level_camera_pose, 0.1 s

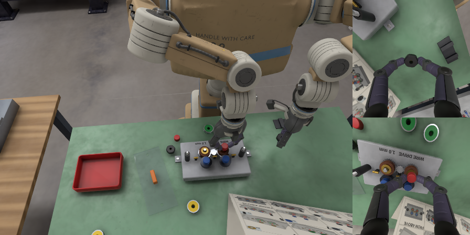R 126 651 332, 0 100 0, 97 0 24, 16, tips 0 -16 146, 0 17 146. L 310 643 353, 0 100 0, 50 0 86, 25, tips 0 21 146, 0 -21 147. Base. Camera 731, -4 82 56, 100 5 0
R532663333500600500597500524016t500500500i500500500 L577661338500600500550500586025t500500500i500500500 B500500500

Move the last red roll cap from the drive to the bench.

R531659333500600500597500524001t500514494i500480491 L577661338500600500550500586010t500484495i500524490
